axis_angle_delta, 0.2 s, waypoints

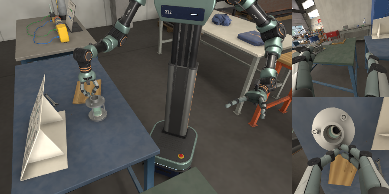R 480 -400 135, 0 0 -100, 67 -74 0, 4, tips 0 -11 145, 12 9 146, -12 10 146. L 467 381 248, 91 -40 -7, -41 -87 -28, 126, tips 0 75 145, 12 -74 147, -12 -74 147. Base. Camera 1235 228 808, -75 -29 -60, -36 93 0

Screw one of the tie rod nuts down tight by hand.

right position: 0.2 -0.1 0.2; rotation: -0.01 0.00 1.00 17.2; gripper: 0.7; thumb: 0.0 -0.1 0.0; index: 0.0 0.2 0.0; middle: 0.0 0.0 0.0
left position: 0.0 0.0 0.0
base: 0.0 0.0 0.0
